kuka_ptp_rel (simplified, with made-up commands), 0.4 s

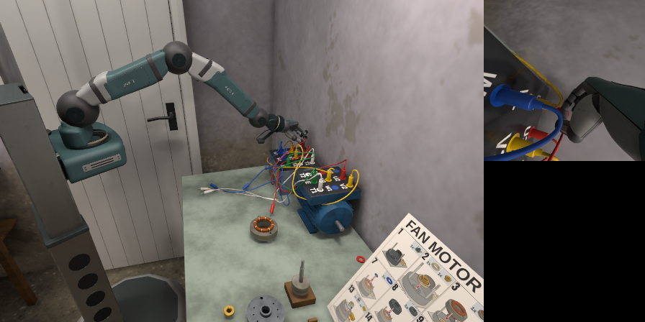R joints 24 62 75 -23 -62, 766 -343 154, 34 -74 -58, 93 36 9, 0, tips 18 37 105, 20 48 106, 7 44 67. Torso joints 755. Base. Camera -112 -967 657, 56 67 -49, 75 -66 -3

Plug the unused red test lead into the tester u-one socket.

PTP_REL {A1 0.12, A2 2.38, A3 -1.77, A4 -0.57, A5 -0.04}
GRIP(0.3)
SET_thumb({thumb_x 0.0, thumb_y 1.1, thumb_z -0.6})
SET_index({index_x 0.1, index_y -0.9, index_z -0.6})
